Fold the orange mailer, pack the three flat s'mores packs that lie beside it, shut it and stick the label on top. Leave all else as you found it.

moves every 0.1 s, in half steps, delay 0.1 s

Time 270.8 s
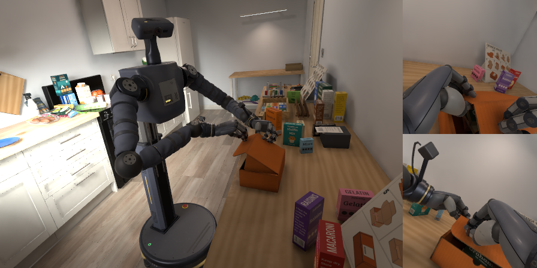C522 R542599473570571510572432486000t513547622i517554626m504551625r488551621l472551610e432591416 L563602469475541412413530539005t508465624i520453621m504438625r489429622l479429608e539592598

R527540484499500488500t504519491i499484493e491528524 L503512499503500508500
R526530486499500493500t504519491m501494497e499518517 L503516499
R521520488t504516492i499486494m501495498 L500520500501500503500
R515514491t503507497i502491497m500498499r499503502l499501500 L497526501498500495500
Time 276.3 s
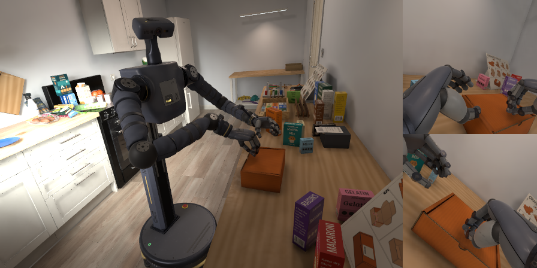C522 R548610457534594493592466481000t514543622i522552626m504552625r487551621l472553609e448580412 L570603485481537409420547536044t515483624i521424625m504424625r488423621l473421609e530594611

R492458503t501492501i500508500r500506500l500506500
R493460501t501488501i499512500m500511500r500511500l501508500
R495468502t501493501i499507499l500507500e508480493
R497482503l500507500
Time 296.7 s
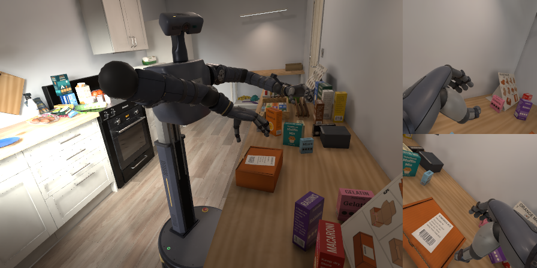C522 R543582437524597499597476493086t515496624i521598625m504597625r487598621l473595607e451516388 L613570501474537411423547542044t515483624i521424625m504424625r488423621l473421609e568555621

R502500501
hold
R503506503
R519536520499500506500
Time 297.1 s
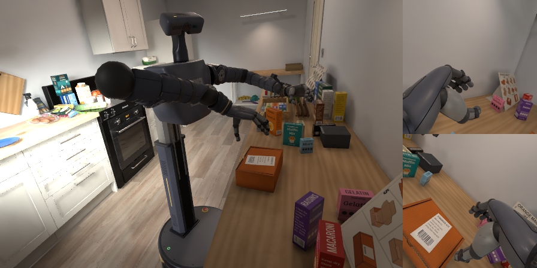C522 R543581437524597499597476493087t515496624i521598625m503598625r487598621l473595607e450515388 L614571501474537411423547542044t515483624i521424625m504424625r488423621l473421609e568555621

R540570538499500511500
R553588548500500513500e627528510
R553588548501500516500
R544580542500500513500
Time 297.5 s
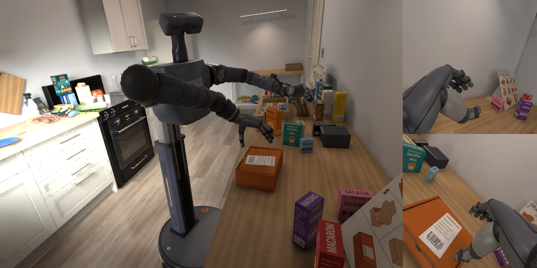C522 R550594443517598499598483494087t515496624i521598625m504598625r487598621l473595607e468519389 L613571501474537411423547542044t515483624i521424625m504424625r488423621l473421609e568555621

R532570535502500510500
R519556522500500504500e551532514
R507540508499500502500e525524507
R502524501
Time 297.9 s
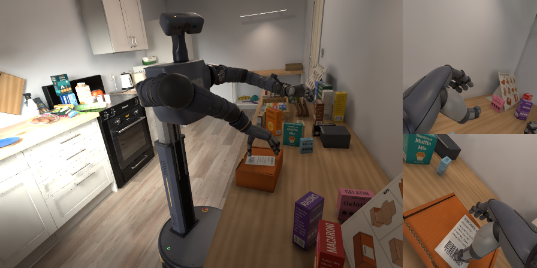C522 R557608451509600500599491494087t515496624i521598625m504598625r487598621l473595607e486527393 L614571501474537411423547542044t515483624i521424625m504424625r488423621l473421609e568555621

R500508500
R498478499
R496450494t500498500i500502500m500502500r500502500l499505498
R489430480500500496500e459448492
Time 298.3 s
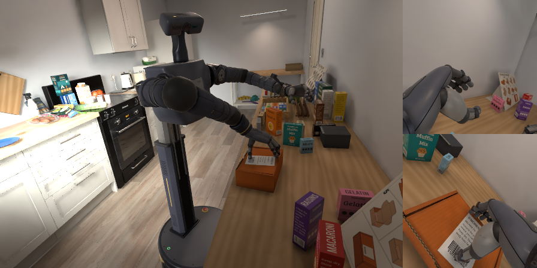C522 R557611451509600499599491494087t515496624i521598625m504598625r487598621l473595607e487528393 L614571501474537411423547542044t515483624i521424625m504424625r488423621l473421609e568555621

R479426464501500494500t500497500i500503500m500504500r500504500l499506497e434446485
R470428446500500491500t500497500i500502500r500504500e410454481
R466430436499500488500t500497500i500502500m501504500r500504500l500503498
R463432432499500488500t500497499i500503499m501504500r500504500l499504498
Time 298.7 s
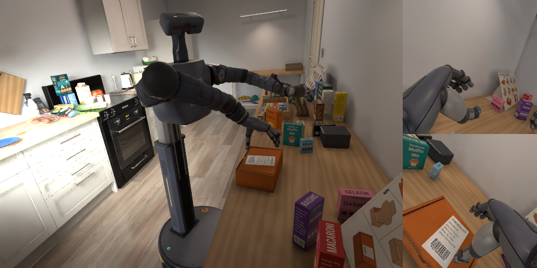C522 R555598446512599499599488494094t515493624i522602625m503601625r487601621l472599605e474518390 L614571501474537411423547542044t515483624i521424625m504424625r488423621l473421609e568555621

R466436436501500489500t500497499l499505497
R474452451500500491500i499503499m500503500r500503500
R484468468
R491484485499500497500i500503499
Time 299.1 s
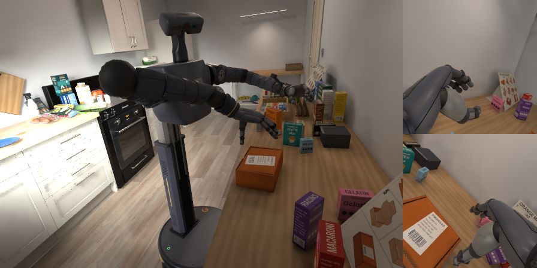C522 R547582431522598499597478494096t515489623i521603625m504605625r487606621l472602604e451515388 L613570501474537411423547542044t515483624i521424625m504424625r488423621l473421609e568555621

hold
hold
hold
hold
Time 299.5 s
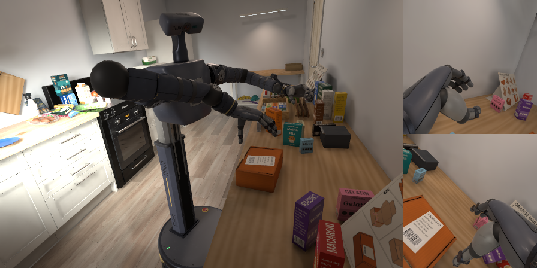C522 R546580429523597498597477494096t515488623i521606624m504606625r487607621l472601604e447515388 L614571501474537411423547542044t515483624i521424625m504424625r488423621l473421609e568555621

hold
hold
hold
hold
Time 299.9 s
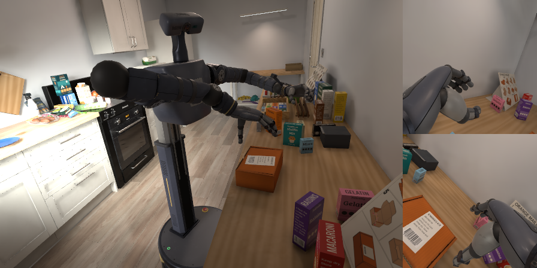C522 R546580429523597498597477494096t515488623i521606624m504606625r487607621l472601604e447515388 L613571501474537411423547542044t515483624i521424625m504424625r488423621l473421609e568555621

R500500500
hold
hold
hold
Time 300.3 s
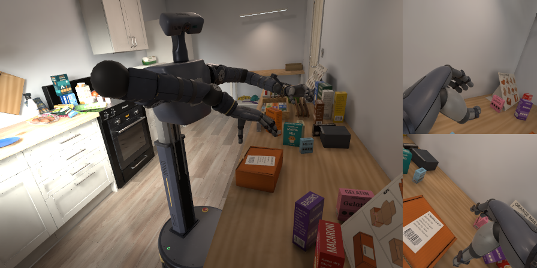C522 R546580429523597498597477494096t515488623i521606624m504606625r487607621l472601604e447515388 L613571501474537411423547542044t515483624i521424625m504424625r488423621l473421609e568555621

done
